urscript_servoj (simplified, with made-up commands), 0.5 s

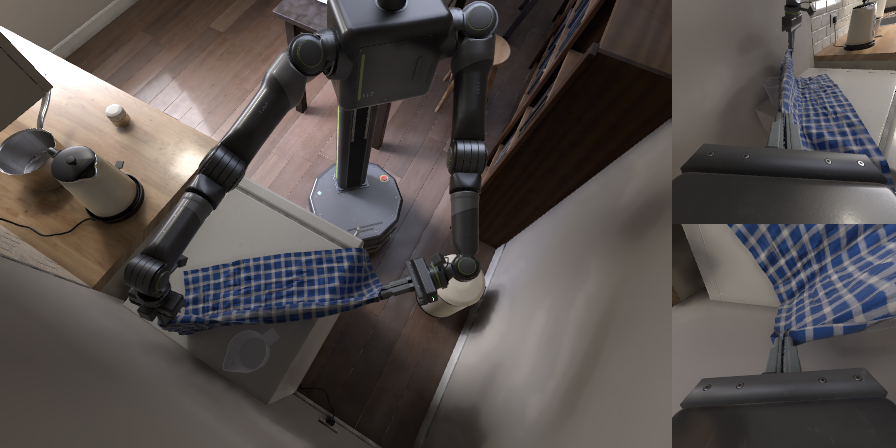R joints 55 56 29 29 -81 0, 600 -721 212, 20 -26 -95, 58 81 -10, 2. L joints 68 -8 16 84 -69 66, 676 -167 208, -1 -97 -24, -94 8 -32, 2. Torso joints 800. Camera 836 -354 1103, -38 11 -92, 25 97 1
right: servoj([0.9525, 0.9752, 0.5076, 0.5030, -1.4073, 0.0035])
right: rq_move(249)
left: servoj([1.1836, -0.1348, 0.2869, 1.4693, -1.2084, 1.1471])
left: rq_move(250)
set_torso([0.800])

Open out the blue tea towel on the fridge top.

right: servoj([0.9584, 0.9644, 0.4894, 0.4830, -1.3775, -0.0047])
right: rq_move(255)
left: servoj([1.1369, -0.1420, 0.3725, 1.4235, -1.1757, 1.1933])
left: rq_move(254)
